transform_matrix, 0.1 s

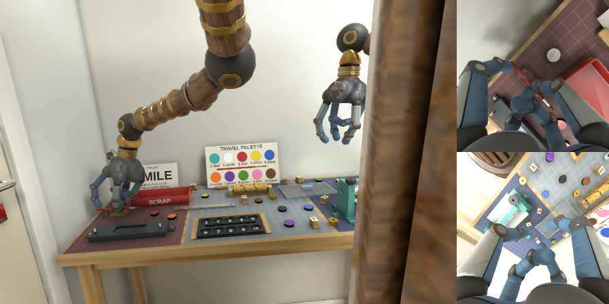R 509 -288 233, 4 3 -100, 98 -19 3, 33, tips 0 -25 179, 50 0 179, 0 28 179, 26 0 114. L 716 422 33, 5 29 -96, 98 -20 0, 2, tips 0 10 178, 67 0 179, 0 -12 180, 26 0 114. Camera -128 247 402, 94 -25 -25, -27 -96 -6
right matrix: 0.194 0.980 0.037 0.509 0.980 -0.195 0.025 -0.288 0.032 0.031 -0.999 0.233; gripper: 0.033; thumb: 0.000 -0.025 0.179; index: 0.050 0.000 0.179; middle: 0.000 0.028 0.179; ring: 0.026 0.000 0.114
left matrix: 0.188 0.981 0.054 0.716 0.938 -0.195 0.286 0.422 0.291 -0.003 -0.957 0.033; gripper: 0.002; thumb: 0.000 0.010 0.178; index: 0.067 0.000 0.179; middle: 0.000 -0.012 0.180; ring: 0.026 0.000 0.114

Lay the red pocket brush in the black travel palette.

left matrix: 0.187 0.981 0.054 0.715 0.938 -0.195 0.286 0.421 0.291 -0.003 -0.957 0.042; gripper: 0.000; thumb: 0.000 0.006 0.176; index: 0.068 0.000 0.179; middle: 0.001 -0.002 0.175
